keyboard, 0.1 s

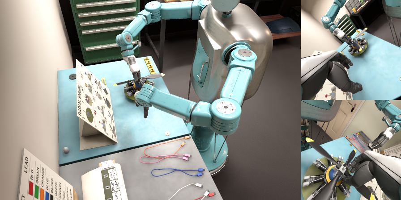R -69 839 971, 2 100 3, 38 2 -92, 22, tips 16 28 125, 21 66 125, 4 66 125. L -24 788 696, 0 100 0, 36 0 -93, 63, tips 15 -8 125, 22 -86 126, 4 -85 125. Base. Camera 962, 1 72 69, 100 -2 0

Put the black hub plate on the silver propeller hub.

R> r2 x1
